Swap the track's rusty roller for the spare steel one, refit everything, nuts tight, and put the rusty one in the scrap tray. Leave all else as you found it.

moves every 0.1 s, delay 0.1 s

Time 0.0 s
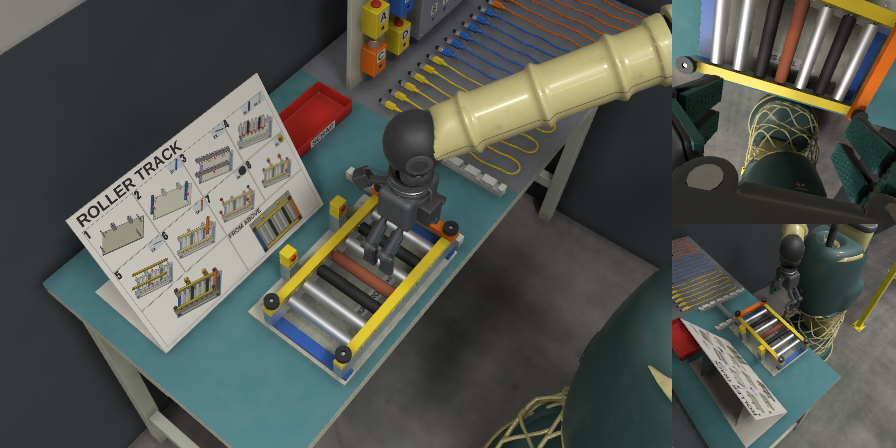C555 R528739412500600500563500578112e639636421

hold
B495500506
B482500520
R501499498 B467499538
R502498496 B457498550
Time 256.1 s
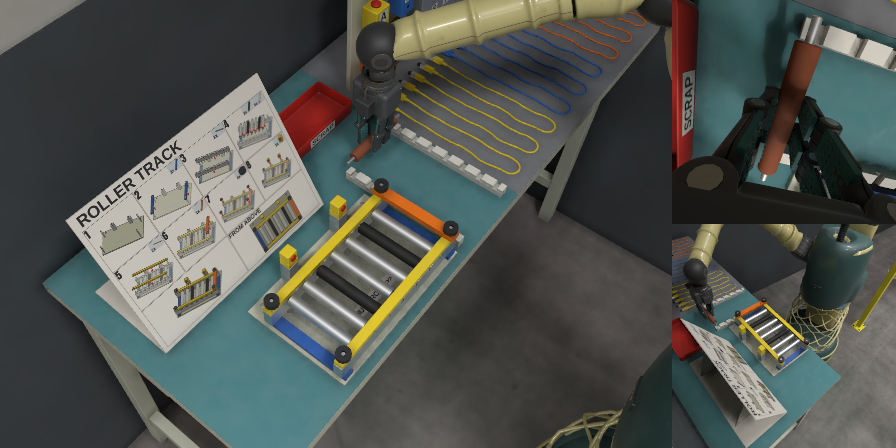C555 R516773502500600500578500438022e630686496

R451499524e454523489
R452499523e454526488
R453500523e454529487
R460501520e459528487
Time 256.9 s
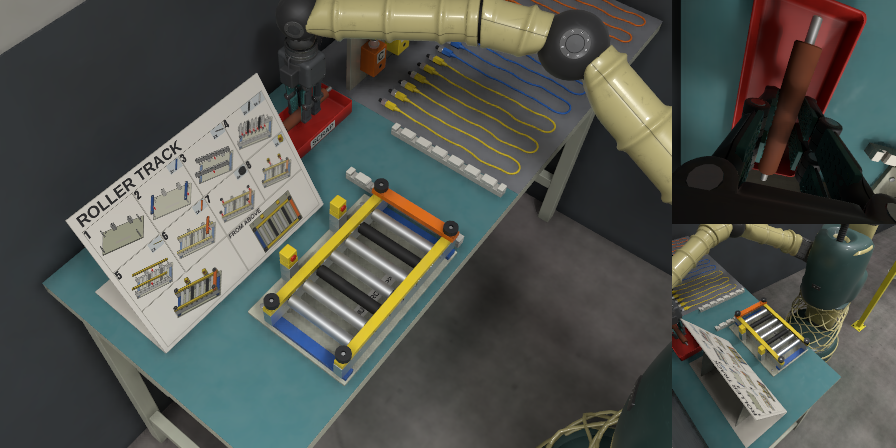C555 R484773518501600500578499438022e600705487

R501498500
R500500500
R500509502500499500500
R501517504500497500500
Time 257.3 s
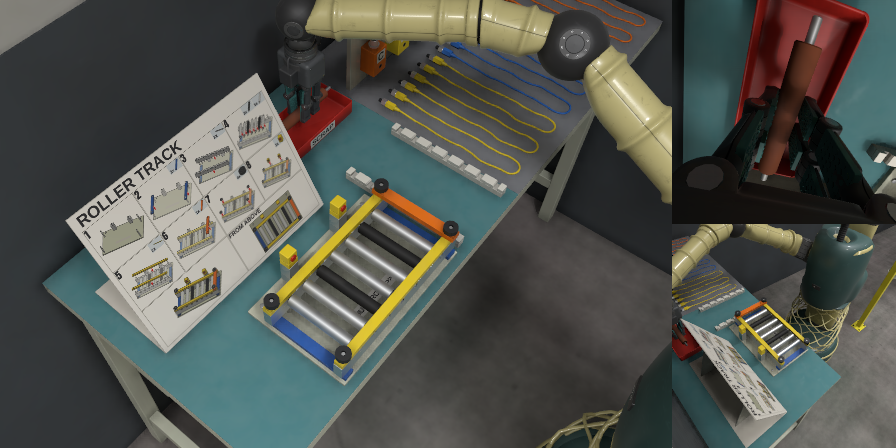C555 R484773518500600500578500438022e600705488

R501521504
R500519502
R500515499
R500511499
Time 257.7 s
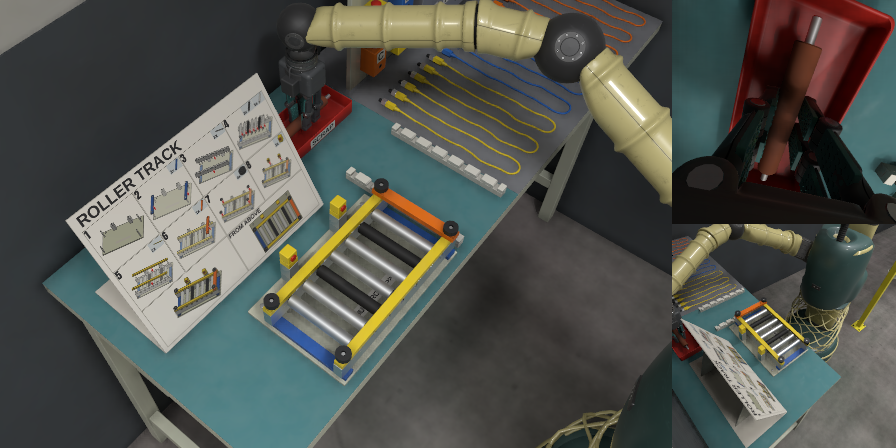C555 R484782519500600500580500440022e600708489

hold
hold
hold
R500501499500500500515
R500501499500500500514
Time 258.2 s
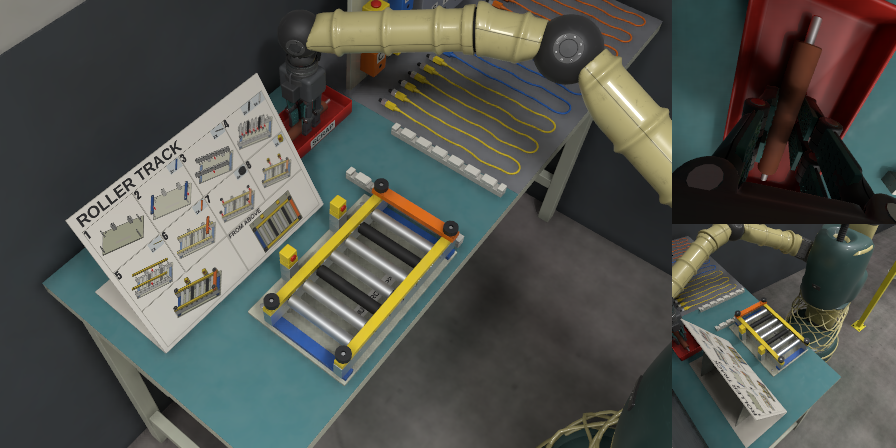C555 R484784519500600500580500440022e600708489

hold
hold
R500491500
R500477500e502495498
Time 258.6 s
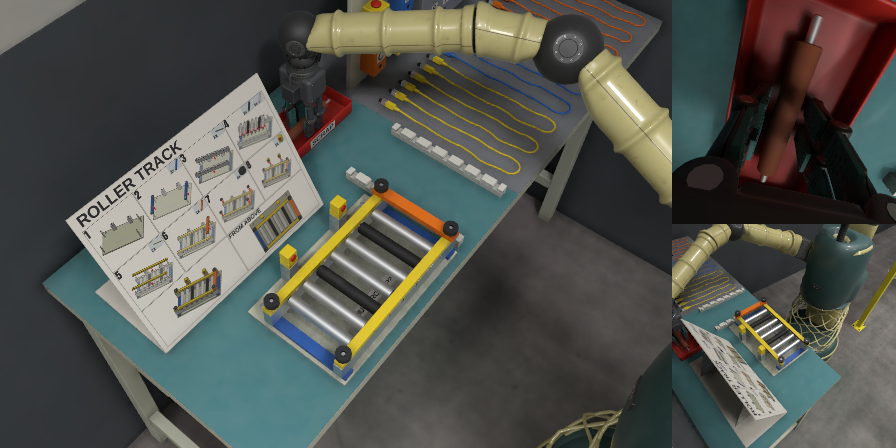C555 R484784519500600500580500440036e600708489

R503465498500500500511e505489498
R507460495e509483497
R512462492500500500528e515478498
R517468489
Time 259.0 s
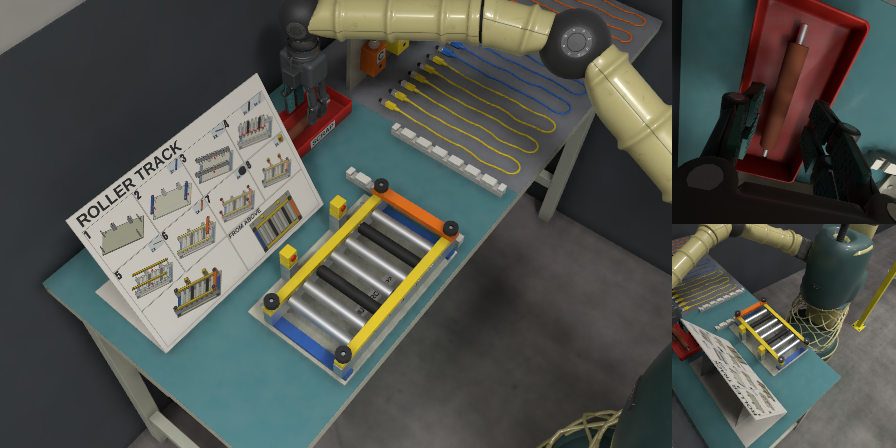C555 R486769518500600500580500440050e604701488

R520473488500500500535
R521476488
R520478488500500500530
R518480488e519484502
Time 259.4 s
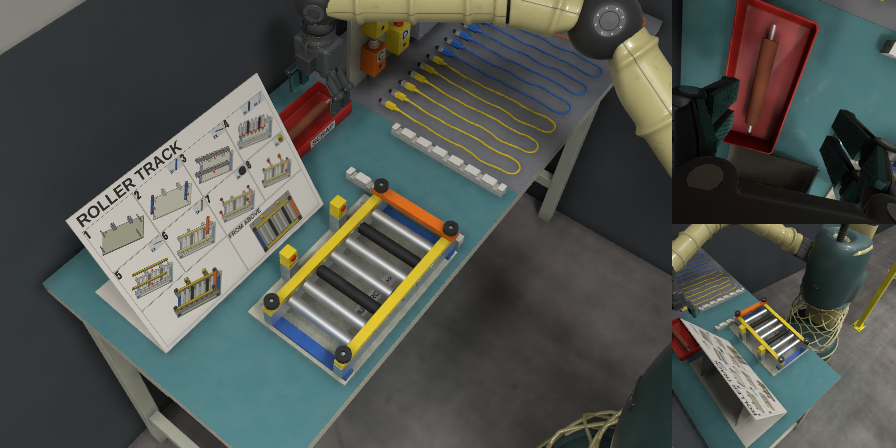C555 R495758513499600500580501440097e614690489

R513485491e513490502
R506493496499500499500
hold
hold
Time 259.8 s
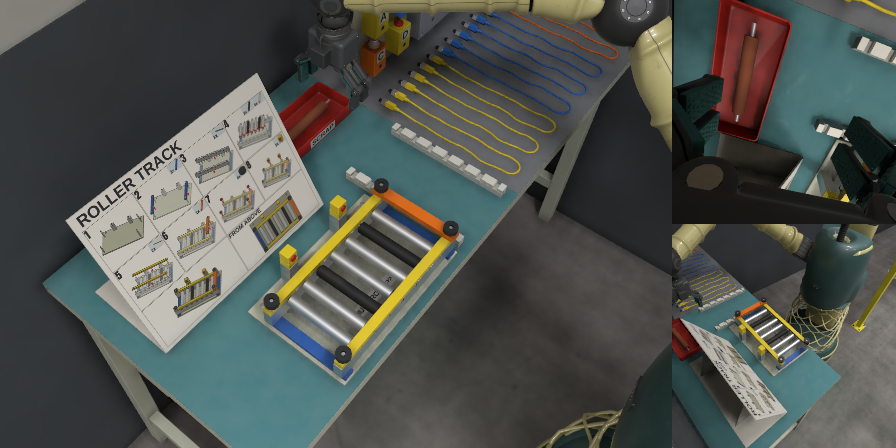C555 R500753510500600500580500440111e618688489

hold
hold
R500500500
hold
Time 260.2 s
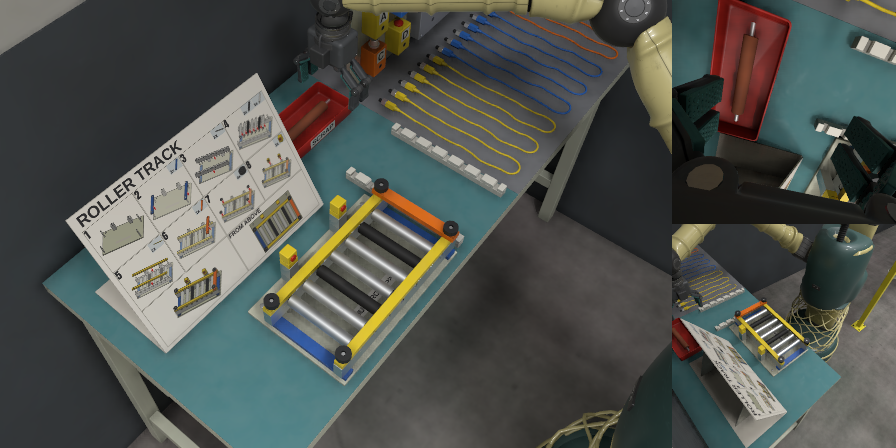C555 R499753510500600500580500440111e618688489

hold
hold
hold
hold
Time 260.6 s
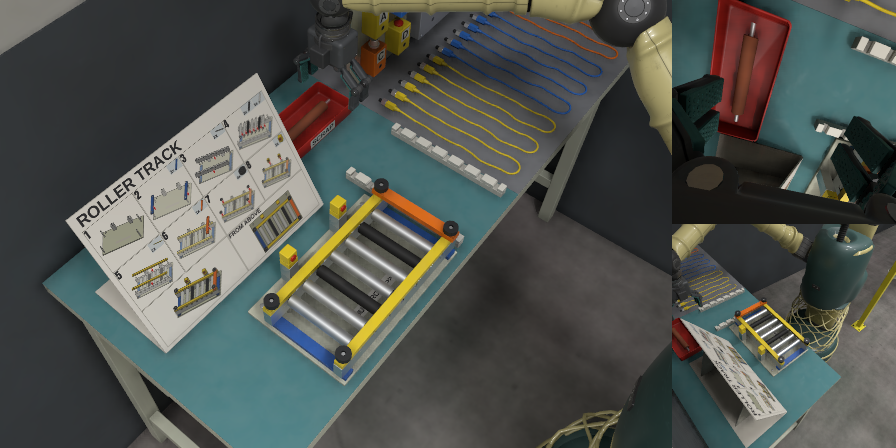C555 R499753510500600500580500440112e618688489

hold
hold
hold
hold
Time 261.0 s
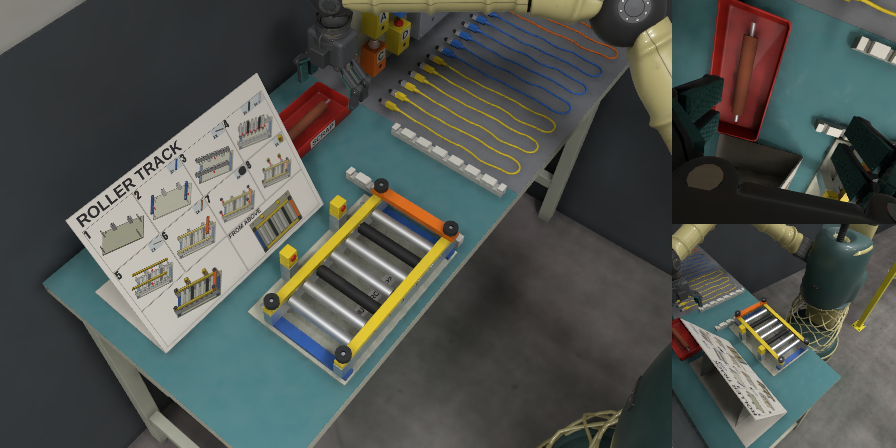C555 R499753510500600500580500440111e618688489

done
